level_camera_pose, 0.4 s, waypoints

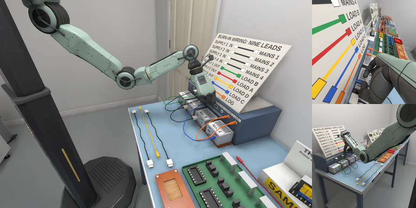R 257 415 681, 24 94 26, 21 21 -96, 3, tips 20 40 128, 24 71 131, 8 54 76, -14 52 68. Base. Camera 547, -2 53 85, 100 4 0
R564604420524594526521521404003t500500500i500500500m500500500r500500500 B500500500

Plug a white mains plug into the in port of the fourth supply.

R556594406530594516498517401018t502491501i498511499m500498511r500498511
